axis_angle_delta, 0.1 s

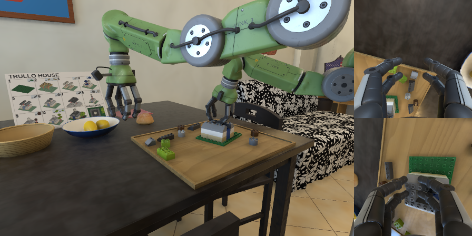R 447 -49 84, 37 -2 -93, -88 -31 -35, 20, tips 18 -19 147, 18 18 146, -18 17 147, -18 -17 147. L 480 332 152, 0 0 -100, 96 26 0, 45, tips 19 30 147, 18 -30 147, -18 -31 147, -18 30 147. Base. Camera -137 540 303, 80 -54 -26, -56 -83 -1

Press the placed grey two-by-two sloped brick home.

right position: 0.0 0.0 0.1; gripper: 2.0; thumb: 0.0 0.0 0.0; index: 0.0 0.0 0.0; middle: 0.0 0.0 0.0; ring: 0.0 -0.1 0.0
left position: 0.0 0.0 0.0; gripper: 4.4; thumb: 0.0 0.0 0.0; index: 0.0 0.0 0.0; middle: 0.0 0.0 0.0; ring: 0.0 0.0 0.0
base: 0.0 0.0 0.0
